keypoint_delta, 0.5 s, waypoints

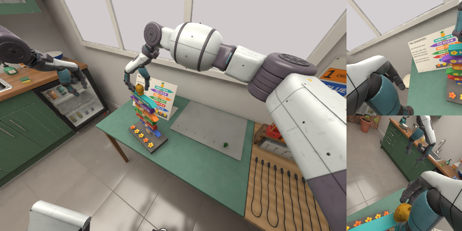R -178 332 533, 1 100 -1, -100 1 0, 47, tips 21 25 153, 34 91 155, 9 92 155. L -456 313 488, 0 100 0, -4 0 -100, 26, tips 22 -26 153, 22 -90 155, 9 -55 93. Base. Head 12 46. Camera 751, 0 71 70, 100 0 0

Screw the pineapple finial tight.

R500500502496500533506500463t500501500m500501500 L499501499500500505501500496t500500500i500500500m500500500 B500500500 E496500
